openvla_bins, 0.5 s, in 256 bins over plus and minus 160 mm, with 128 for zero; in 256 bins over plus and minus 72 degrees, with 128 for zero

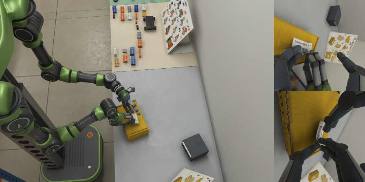R -31 182 1621, 70 18 69, 54 -77 -34, 0, tips 0 -5 144, 12 5 146, -12 6 146. L -15 126 1591, 51 84 20, 40 -3 -92, 95, tips 0 56 145, 12 -55 146, -12 -55 147. Base. Camera 2419, -3 -49 -87

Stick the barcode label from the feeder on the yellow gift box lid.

127 130 129 128 128 128 0 128 120 133 128 136 133 128 136 133 130 141 142 128 128 128 191 128 128 128 128 128 128 128 128 128 128 128 128
